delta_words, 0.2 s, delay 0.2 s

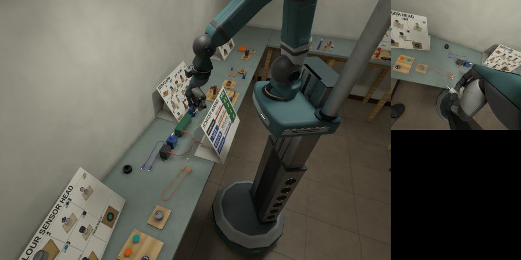R 16 513 628, 30 82 -49, -56 57 60, 0, tips 18 35 106, 19 55 107, 7 45 63. Base. Camera 1043, 0 70 72, 100 0 0

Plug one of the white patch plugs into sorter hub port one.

R right 1 tipaway 0t503518492i505480480m500500500 B510500456
